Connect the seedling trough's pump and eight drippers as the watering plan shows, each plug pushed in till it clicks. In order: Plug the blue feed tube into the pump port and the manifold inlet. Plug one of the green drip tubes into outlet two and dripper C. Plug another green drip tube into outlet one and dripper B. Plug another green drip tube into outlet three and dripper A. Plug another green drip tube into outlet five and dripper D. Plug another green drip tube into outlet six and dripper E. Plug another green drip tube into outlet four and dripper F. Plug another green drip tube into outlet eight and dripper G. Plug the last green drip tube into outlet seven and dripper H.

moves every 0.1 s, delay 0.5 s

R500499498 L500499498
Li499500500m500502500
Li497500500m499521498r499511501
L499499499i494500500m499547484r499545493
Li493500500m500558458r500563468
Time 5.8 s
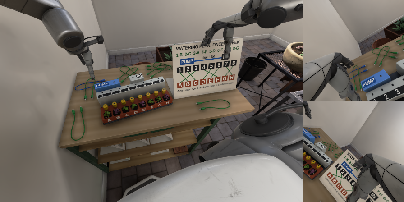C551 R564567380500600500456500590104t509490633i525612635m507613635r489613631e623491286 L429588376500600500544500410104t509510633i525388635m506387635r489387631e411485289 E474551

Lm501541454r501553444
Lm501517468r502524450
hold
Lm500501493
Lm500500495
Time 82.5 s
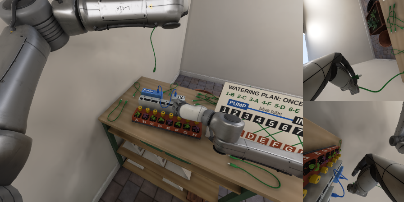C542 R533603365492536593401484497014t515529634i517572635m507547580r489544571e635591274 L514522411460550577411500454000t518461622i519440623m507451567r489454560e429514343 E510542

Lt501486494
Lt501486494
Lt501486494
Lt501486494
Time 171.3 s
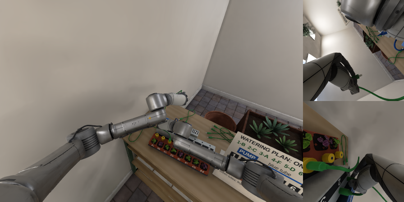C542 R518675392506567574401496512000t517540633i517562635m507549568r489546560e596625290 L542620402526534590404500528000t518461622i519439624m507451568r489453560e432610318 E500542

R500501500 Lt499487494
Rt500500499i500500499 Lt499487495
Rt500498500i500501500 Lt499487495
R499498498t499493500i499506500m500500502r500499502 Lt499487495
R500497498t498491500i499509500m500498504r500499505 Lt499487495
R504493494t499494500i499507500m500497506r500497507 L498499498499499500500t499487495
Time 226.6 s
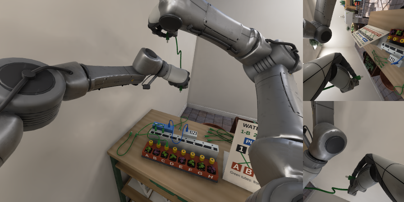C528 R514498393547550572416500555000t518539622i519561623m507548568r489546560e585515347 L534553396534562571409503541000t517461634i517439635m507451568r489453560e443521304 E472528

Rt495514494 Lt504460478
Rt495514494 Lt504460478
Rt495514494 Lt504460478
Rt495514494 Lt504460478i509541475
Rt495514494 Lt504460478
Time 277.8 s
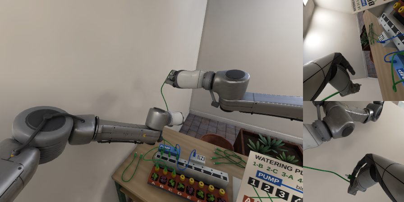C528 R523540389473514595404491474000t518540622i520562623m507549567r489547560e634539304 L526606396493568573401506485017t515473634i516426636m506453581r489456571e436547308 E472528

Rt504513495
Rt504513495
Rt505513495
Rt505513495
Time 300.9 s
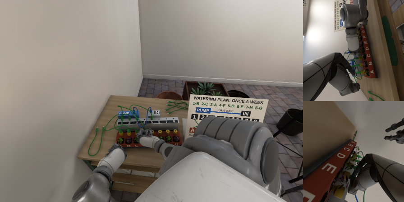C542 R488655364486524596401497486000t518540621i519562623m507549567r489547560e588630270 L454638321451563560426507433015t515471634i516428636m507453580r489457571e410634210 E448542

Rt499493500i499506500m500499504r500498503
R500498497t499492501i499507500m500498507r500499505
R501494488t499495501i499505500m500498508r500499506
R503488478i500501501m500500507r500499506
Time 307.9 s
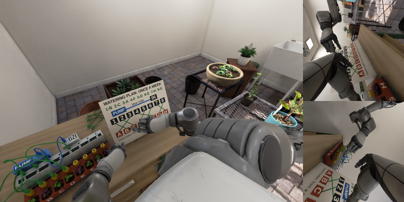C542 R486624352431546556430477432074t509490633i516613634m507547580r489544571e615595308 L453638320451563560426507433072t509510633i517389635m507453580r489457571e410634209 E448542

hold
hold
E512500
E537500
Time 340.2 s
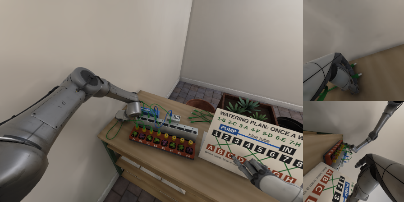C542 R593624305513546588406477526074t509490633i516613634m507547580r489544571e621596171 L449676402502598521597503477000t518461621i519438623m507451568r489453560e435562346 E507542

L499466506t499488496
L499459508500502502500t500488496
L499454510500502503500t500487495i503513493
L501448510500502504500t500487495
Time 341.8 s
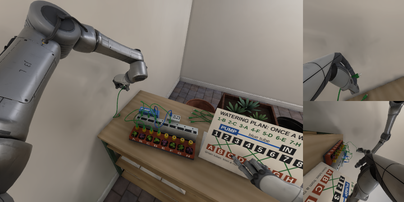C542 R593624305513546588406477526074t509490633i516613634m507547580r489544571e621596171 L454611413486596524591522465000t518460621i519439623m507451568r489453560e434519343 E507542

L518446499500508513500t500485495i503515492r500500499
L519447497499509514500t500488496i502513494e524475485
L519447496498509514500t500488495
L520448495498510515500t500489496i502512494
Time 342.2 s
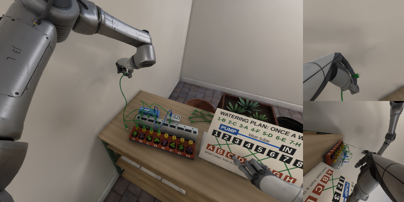C542 R593624305513546588406477526074t509490633i516613634m507547580r489544571e621596171 L460588415474593526583535456000t518460621i519439623m507451568r489453560e440507339 E507542

L520450494498511515500t500489496r500500501
L520452492498511515500t500487495i503513493
L520454490497511515500t500484493i502516490m500500501
L521456489497512516500t500484493
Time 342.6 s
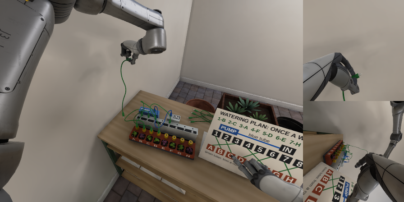C542 R593624305513546588406477526074t509490633i516613634m507547580r489544571e621596171 L468566415460587529568549446000t518461622i519438623m507451567r489453559e448496333 E508542

L521459488496512516500t500487495i500513493
L520462486496512516500t500484494i502515492
L519465485496512515500t500489496i502511494m500500499
L519468484496512515500t500486494i503514492
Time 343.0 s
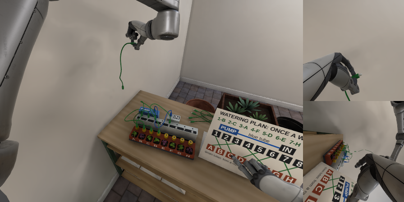C542 R593624305513546588406477526074t509490633i516613634m507547580r489544571e621596171 L476545413447578533548559435000t518461622i521438624m507451567r489453560e456486326 E507542

L519470483495513515500t500489496i502511494
L519472482495513514500t500488496
L519474480494513514500t500488496m500500501
L519477479494513514500t500488495
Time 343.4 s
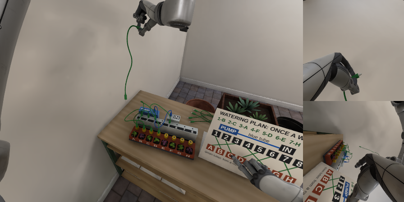C542 R593624305513546588406477526074t509490633i516613634m507547580r489544571e620596171 L485528408436567539521563425000t518461621i519439623m507451568r489453560e460477318 E507542

L518479478494513513500t500488495
L518482477494513513500t500488495
L518484476494514513500t500488496
L519486476494514513500t500488496
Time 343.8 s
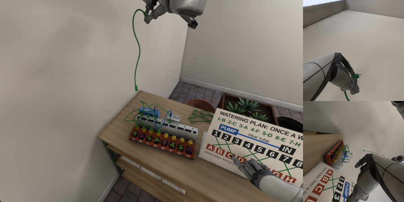C542 R593624305513546588406477526074t509490633i516613634m507547580r489544571e621596171 L493516402431556546494559420000t518461622i519438623m507451567r489453560e462470309 E507542

L519488475494514512500t500487495i503513493
L519491474493515512500t500487494
L519493473493515511500t500485494i502514492
L519494472494515511500t501483492i502517490e493491485
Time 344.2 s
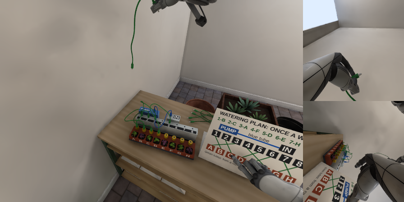C542 R593624305513546588406477526074t509490633i516613634m507547580r489544571e621596172 L502507394431546555467548419000t518461621i519438623m507451568r489453560e460464301 E508542

L519497471494515511500t501480491i504520488
L521500471494516510500t502477489i505522486
L522503471495516509500t502475488i505524484
L523505471496517509500t502473487i505525483
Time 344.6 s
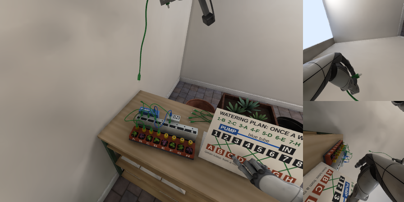C542 R593624305513546588406477526074t509490633i516613634m507547580r489544571e621596172 L511503384435539565443532424000t518461621i521438623m507451568r489453560e457459294 E507542

L524508471496518509500t502472487
L525511472497518508500t502472487i505526483
L526514473498518506500t502473486
L529517476500518505500t502473486
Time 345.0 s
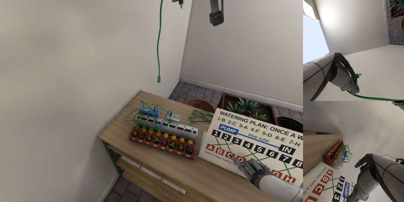C542 R593624305513546588406477526074t509490633i516613634m507547580r489544571e621596172 L520502373445536576424516437000t518461621i519439623m507451568r489453560e454456289 E507542

L531518479501519504500t502473486
L531519484503519503500t502473486e512503504
L531519487505518501500t502473486e515505505
L528517491507516500500t502473486
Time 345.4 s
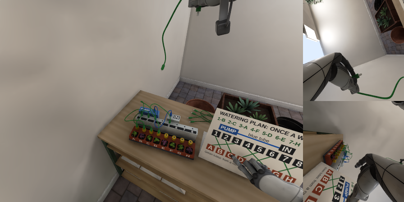C542 R593624305513546588406477526074t509490633i516613634m507547580r489544571e621596172 L532506362461533586409504458000t518460622i520439623m507451568r489453560e452455287 E508542

L525514494507515500500t502473486
L521512497506513500500t502473486
L518510498505510499500t502473486
L515507501505508498500t502473486
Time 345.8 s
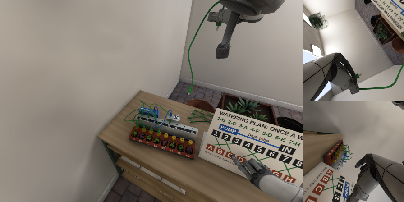C542 R593624305513546588406477526074t509490633i516613634m507547580r489544571e621596172 L546514355483528594401499483000t518460622i520439623m507451568r489453560e454456288 E507542

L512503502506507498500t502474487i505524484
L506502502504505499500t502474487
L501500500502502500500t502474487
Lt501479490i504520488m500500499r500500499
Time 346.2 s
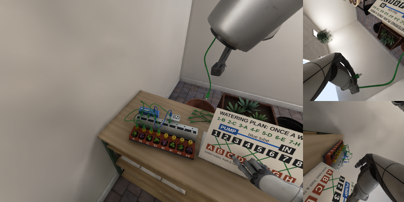C542 R593624305513546588406477526074t509490633i516613634m507547580r489544571e621595172 L557519353502520598400499502000t518460622i520439623m507451568r489453560e459458292 E507542

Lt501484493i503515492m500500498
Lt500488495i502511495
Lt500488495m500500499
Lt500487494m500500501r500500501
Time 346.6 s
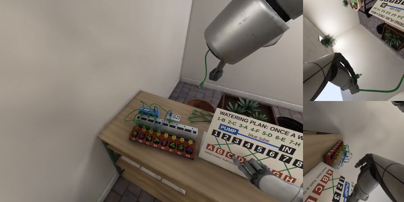C542 R593624305513546588406477526074t509490633i516613634m507547580r489544571e621595172 L562521354510514598401500510000t518460622i519439623m507451568r489453560e462461297 E507542

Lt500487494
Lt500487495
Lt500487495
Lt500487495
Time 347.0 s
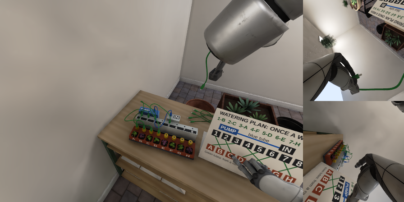C542 R593624305513546588406477526074t509490633i516613634m507547580r489544571e621595172 L563521354510514599401500510000t518461622i519439623m507451566r489453559e462461297 E508542

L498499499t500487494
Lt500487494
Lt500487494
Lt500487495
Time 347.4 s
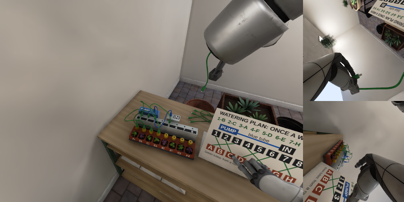C542 R593624305513546588406477526074t509490633i516613634m507547580r489544571e621595172 L562521354510514599401500510000t518461622i519439623m507451567r489453560e462461297 E507542

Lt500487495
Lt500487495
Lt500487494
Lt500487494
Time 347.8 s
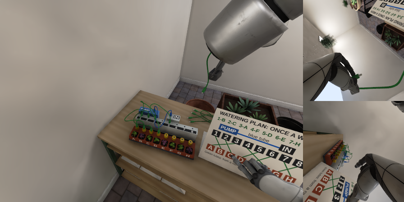C542 R593624305513546588406477526074t509490633i516613634m507547580r489544571e621595172 L562521354510514599401500510000t518461622i519439623m507451567r489453560e462461297 E507542

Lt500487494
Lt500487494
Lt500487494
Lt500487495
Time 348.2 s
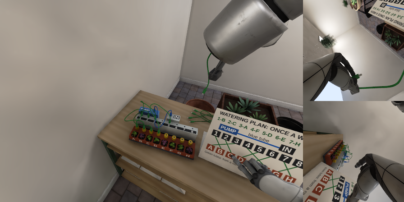C542 R593624305513546588406477526074t509490633i516613634m507547580r489544571e621595172 L562521354510514599401500510000t518461622i519439623m507451567r489453560e462461297 E507542

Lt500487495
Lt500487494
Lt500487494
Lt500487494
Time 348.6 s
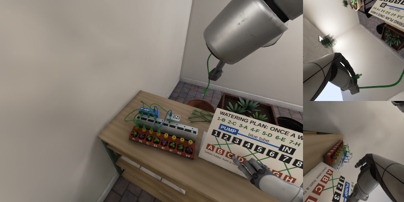C542 R593624305513546588406477526074t509490633i516613634m507547580r489544571e621595172 L562521354510514599401500510000t518461622i519439623m507451567r489453560e462461297 E507542

Lt500487494
Lt500487494
Lt500487494
Lt500487495
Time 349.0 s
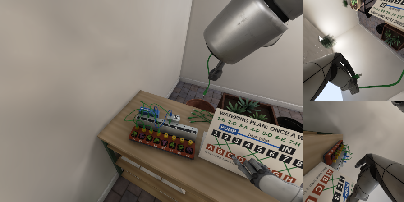C542 R593624305513546588406477526074t509490633i516613634m507547580r489544571e621595172 L562521354510514599401500510000t518461622i519439623m507451567r489453560e462461297 E507542

Lt500487495
Lt501487495
Lt501487494
Lt501487494
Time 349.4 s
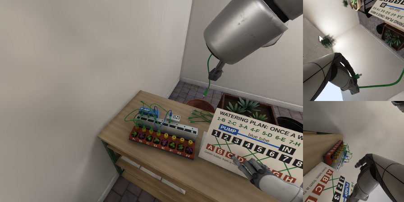C542 R593624305513546588406477526074t509490633i516613634m507547580r489544571e621595172 L562521354510514599401500510000t518461622i519439623m507451567r489453560e462461297 E507542

Lt501487494
Lt501487495
Lt501487495
Lt501487495
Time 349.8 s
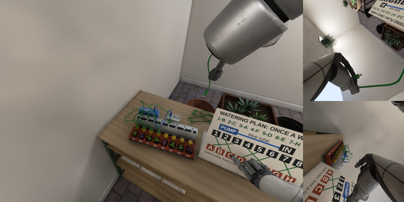C542 R593624305513546588406477526074t509490633i516613634m507547580r489544571e621595172 L562521354510514599401500510000t518461622i519439623m507451567r489453560e462461297 E507542

Lt501487494
Lt501487494
Lt501487494
Lt501487495
Lt501487495
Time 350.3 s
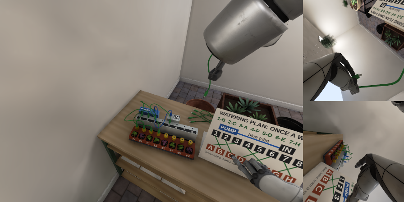C542 R593624305513546588406477526074t509490633i516613634m507547580r489544571e621595172 L562521354510514599401500510000t518461622i519439623m507451567r489453560e462461297 E507542

Lt501487495
Lt501487494
Lt501487494
Lt501487494
Lt501487495
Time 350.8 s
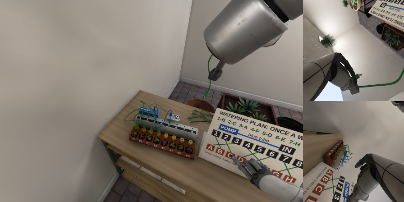C542 R593624305513546588406477526074t509490633i516613634m507547580r489544571e621595172 L562521354510514599401500510000t518461622i519439623m507451567r489453560e462461297 E507542

Lt501487495
Lt501487495
Lt501487494
Lt501487494
Lt501487494
Lt501487495
Lt501487495
Lt501487495
Lt501487494
Lt501487494
Lt501487494
Lt501487495
Lt501487495
Lt501487495
Lt501487494
Lt501487494
Lt501487494
R496496502500500499500t501506501i500492501 Lt501487495
R490490507500499497500t501509501i500489501 Lt501487495
R483484515500498496500t502511501i500488501 Lt501487495
R476479525499498496500t502511500i500490500 Lt501487494
R475476534497496497500t502510500i500490500 Lt501487494
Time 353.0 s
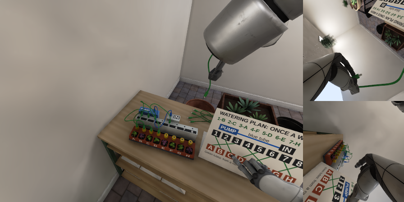C542 R593624305513546588406477526074t509490633i516613634m507547580r489544571e621595172 L562521354510514599401500510000t518461622i519439623m507451567r489453560e462461297 E507542

R477473540496493499500t502510500i500489500 Lt501487494
R481471542495490500500t502510500i500489500 Lt501487495
R485467542494487501500t502510500i500489500 Lt501487495
R488464541494484500500t502510500i500489500 Lt501487495
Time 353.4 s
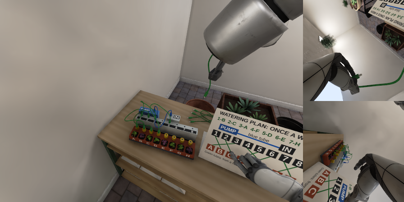C542 R589620310513545588405481524057t510500634i516600635m507547580r489544571e628592178 L562521354510514599401500510000t518461622i519439623m507451567r489453560e462461297 E508542

R490461539495482499500t502508500i500490500 Lt501487494
R491460537497481498500t501507500i500495500 Lt501487494
R491460534497481497500t501507500i500496500 Lt501487494
R490463532498482495500t500506499i501490498m500500499r500500499 Lt501487495
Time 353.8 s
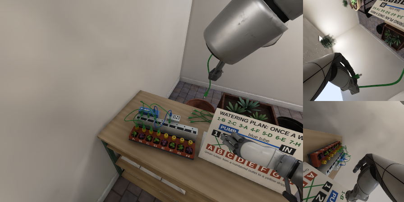C542 R580610326505551586403484516037t512513634i516586635m507547580r489544571e649572208 L562521354510514599400500510000t518461622i519439623m507451567r489453560e462461296 E507542

R489468529499485494500t500499500i500499500m499500500r500499500 Lt501487495
R488476526500489495500t500500501 Lt501487495
R489485522500493497500t500507499i500495499 Lt501487494
R492492515500496498500t502522494i503479493m500500497r500500497 Lt501487494
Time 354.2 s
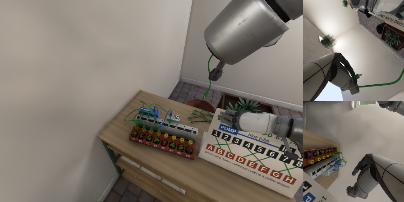C542 R575595342485556582401486492022t514523634i516576635m507547580r489544571e654559232 L562521354510514599401500510000t518461622i519439623m507451567r489453560e462461296 E508542

R496497507t500501500i499502500m500499500r500501500 Lt501487494
Lt501487495
Rt498488503m500500502r500500502 Lt501487495
Rt499495501 L498499498t501487495
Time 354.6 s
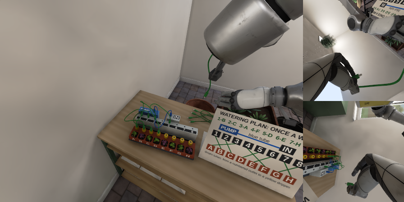C542 R571584353474559577404493473018t514526634i517573635m506548580r489543571e653556250 L562521354510514599400500510000t518461622i519439623m507451567r489453560e462461296 E507542

Lt501487494
Lt501487494
R498498499 Lt501487494
Lt501487494
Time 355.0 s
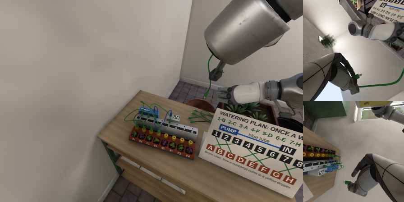C542 R570583357473559576405494471012t515530634i517571635m506547580r489544571e651556256 L562521354510514599401500510000t518461622i519439623m507451567r489453560e462461296 E507542

Lt501487495
Lt501487495
Lt501487495
Lt501487494
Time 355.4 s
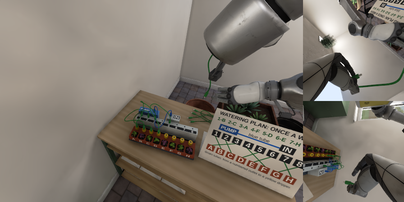C542 R570583357473559576404494471017t515527634i516573635m507547580r489543572e651556256 L562521354510514599401500510000t518461622i519439623m507451567r489453560e462461296 E508542

R495504502 Lt501487494
R490509507 Lt501487494i502511495
R487511511501500500500 Lt501487494
R487510514502500499500 Lt501487494
R488505515 Lt501487495
R490502515502501499500 Lt501487495
R493499513 Lt501487495
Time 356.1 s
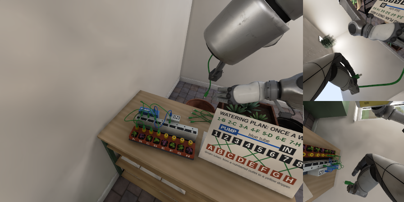C542 R569583357473559576404494471017t515527634i516573635m507547580r489543572e651557257 L562521354510514599401500510000t518461622i519439623m507451567r489453560e462461296 E507542

R495498509 Lt501487494
R497497504 Lt501487494
Lt501487494
R499499499 Lt501487494
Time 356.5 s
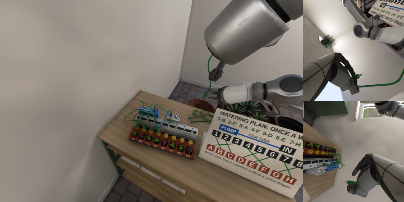C542 R564588363473558577404495471017t515527634i516573635m507547580r489543572e649561264 L562521354510514599401500510000t518461622i520439623m507451567r489453560e462461296 E507542

Lt501487494
Rt501503500 Lt501487494
Rt501506500i500496500 Lt501487495
R498499500t501506500 Lt501487495
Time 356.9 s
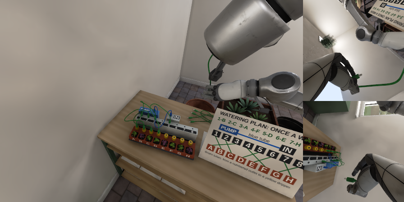C542 R563587367474557578404496472017t515527634i516573635m507547580r489543572e647562268 L562521353510514599401500510000t518461622i520439623m507451567r489453560e462461296 E507542

Rt501505500 Lt501487494
Rt501505500i500496500 Lt501487494
Rt501504500i500496500 Lt501487494
Rt501504500i500496500 Lt501487494
Rt501504500i501496500 Lt501487494
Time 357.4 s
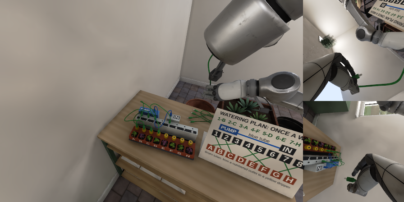C542 R563587367474557578404496472012t515531634i516572635m507547580r489543572e647562268 L562521353510514599401500510000t518461622i520439623m507451567r489453560e462461296 E507542

R499499499t501504500i501496500 Lt501487494
Rt500501500i500499500 Lt501487495
Rt502514495i502486495m500500498r500500498 Lt501487495
Rt503530486i505471486m500500496r500500497 Lt501487494
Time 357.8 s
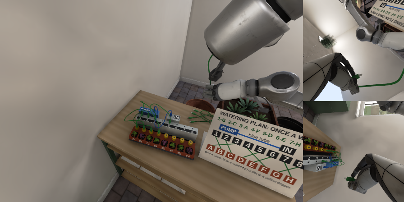C542 R563587368474557578404496472004t516537634i517567635m507547580r489543572e647562268 L562521353510514599401500510000t518461622i520439623m507451567r489453560e462461296 E507542

Rt506541476i508460476r500500497 Lt501487494
Rt505540477i508461477m500500497r500500497
Rt505539478m500500497r500500497
Rt505538478i508460476m500500497r500500497
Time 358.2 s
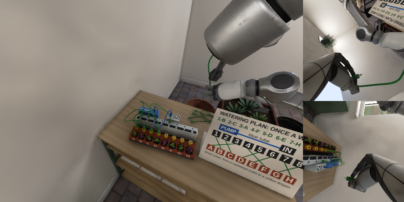C542 R563587368474557578404496472001t517539635i517565636m506547580r489543572e647562268 L562521353510514599401500510000t518461622i520439623m507451567r489453560e462461296 E507542

Rt505538478m500500497r500500497
Rt505538478m500500497r500501497
Rt505538478m500500497r500501497
Rt505538478m500500497r500501497
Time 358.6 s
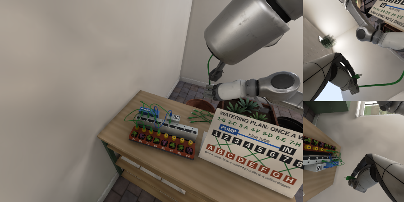C542 R563587368474557578404496472000t517542633i517564635m507547576r489543568e647562268 L562521353510514599401500510000t518461622i520439623m507451567r489453560e462461296 E507542

Rt505538478m500500497r500501498
R498500498t505538479m500501497 L498500499
R496508496502503501500t505538479r500502499 L495507499499498501500
R493519493505507502500t505538479 L490515500497495502500
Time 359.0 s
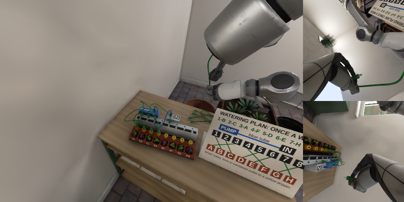C542 R563587368474557578404496472000t517542633i517564635m507548572r489544564e647562268 L562521353510514599401500510000t518461622i520439623m507451567r489453560e462461296 E507542

R489528490507510503500t505538478 L483525501495491502500
R486532489508512505500t505538479 L477533503495489502500
R483534491508513506500t505538479 L473540504495486502500t502485494i501512494
R480535494507512507500t504538479 L470543504496484501500t502482492i502515492
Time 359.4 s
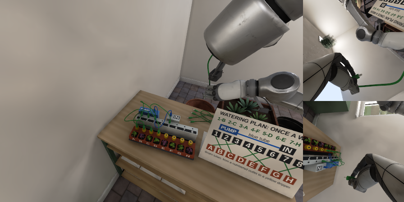C542 R563588368475557578404496472000t517542633i517564635m507548568r489545561e647562268 L562521353510514599400500510000t518461622i520439623m507451567r489453560e462461296 E507542

R479532498505509507500t504538479 L469544504498483500500t503479490i503518490
R480531502502508506500t504538479 L469545504499482500500t503477488i504520488
R480530505499507504500t504538479e489506525 L469544505500482499500t504474487i505523486
R479529507497506503500t504538479e487502530 L468544505500481498500t504472484i504525483
